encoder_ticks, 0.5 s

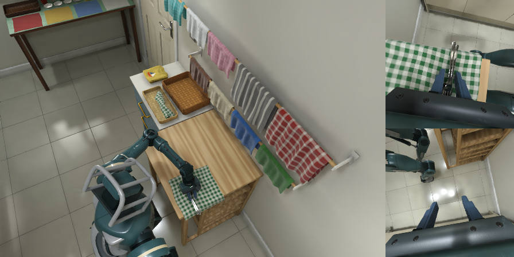R joints 70 97 -72 107 112 -84 -81, 330 -436 97, -1 34 -94, 100 0 -1, 57. L joints 74 34 -85 112 84 -68 -17, 393 11 38, -1 -42 -91, -100 5 -1, 24. Torso joints 298. Base. Camera 76 -468 1510, 30 50 -81, 88 -48 3
2841,3155,1229,3263,3318,1087,1121,57,2895,2435,1086,3319,2998,1279,1849,24,298,0,0,2048

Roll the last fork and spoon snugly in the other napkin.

2829,3105,1248,3433,3263,1147,1337,56,2938,2451,1091,3343,3031,1248,1862,28,298,0,0,2048
